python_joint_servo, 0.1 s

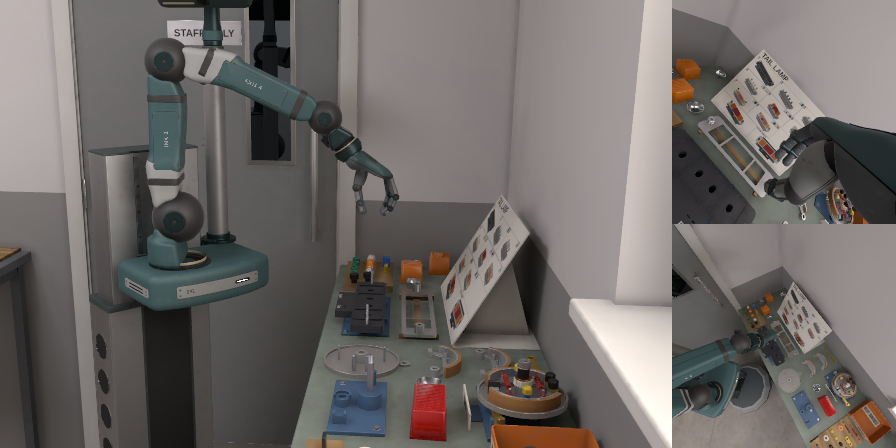R joints -53 -8 123 28 0, 316 358 264, 0 -1 -100, 61 79 -1, 30, tips 15 24 124, 23 69 125, 6 69 125. Torso joints 644. Base. Camera 1552 -785 627, -75 62 -23, 64 77 1
arm.servo_j([-0.917, -0.135, 2.149, 0.488, -0.002])
arm.gripper.move(0.030)
arm.move_thumb(0.015, 0.024, 0.124)
arm.move_index(0.023, 0.069, 0.125)
arm.move_middle(0.006, 0.069, 0.125)
torso.move(0.644)
base.move(0.000, 0.000, 0.000)

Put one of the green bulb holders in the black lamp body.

arm.servo_j([-1.036, -0.084, 2.182, 0.404, 0.008])
arm.move_middle(0.006, 0.070, 0.125)
base.move(0.000, 0.000, -0.001)
